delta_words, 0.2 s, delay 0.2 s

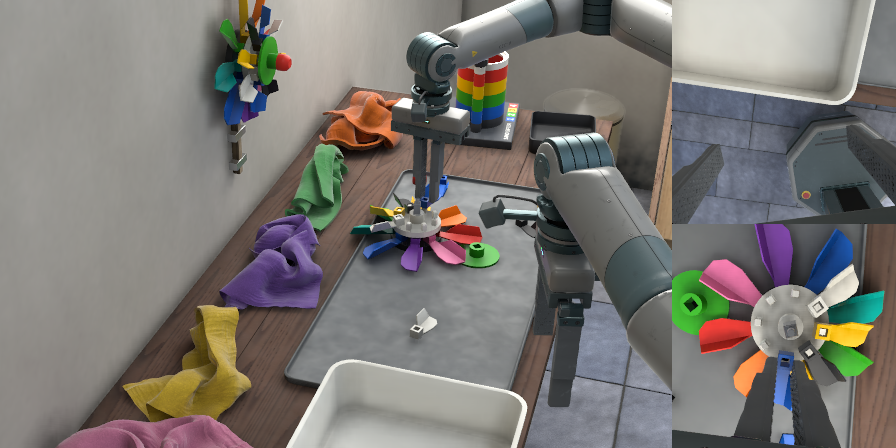R 164 969 1757, 0 100 0, -89 0 46, 15. L 258 820 1074, 0 100 0, 3 0 100, 128. Camera 1048, 0 51 86, 100 0 0

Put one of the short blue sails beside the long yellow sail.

R down 13 cw 1 close 15 L right 0 tipaway 0
